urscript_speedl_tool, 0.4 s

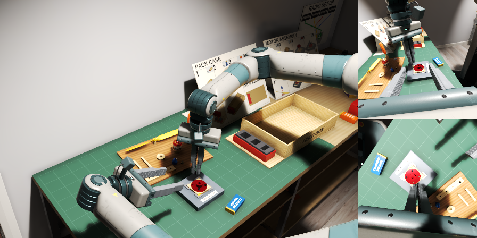R 93 757 835, 0 100 0, -96 0 28, 5. L 7 698 724, 71 37 60, 65 0 -76, 70. Base. Camera 835, 3 56 83, 100 -5 0

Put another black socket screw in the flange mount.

speedl(in_tool([0.002, -0.021, 0.020, 0.01, 0.01, -0.26]), a=5) # right
rq_move(246) # right
speedl(in_tool([0.000, 0.000, 0.000, 0.00, 0.00, 0.00]), a=5) # left
rq_move(116) # left
set_base([0.000, 0.000, 0.000])
